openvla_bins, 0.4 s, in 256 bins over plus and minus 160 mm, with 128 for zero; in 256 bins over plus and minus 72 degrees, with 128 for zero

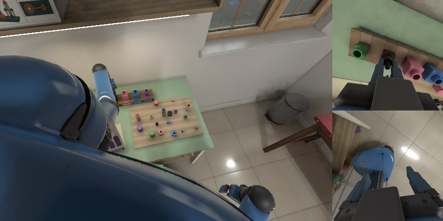R 304 398 647, 0 51 86, 82 49 -29, 94. L -372 -112 987, 0 51 86, 93 -32 19, 22. Base. Head 30 59. Camera 891, 0 -51 -86

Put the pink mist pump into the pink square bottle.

128 128 128 128 128 128 255 130 122 115 128 128 128 59 128 128 128 128 128
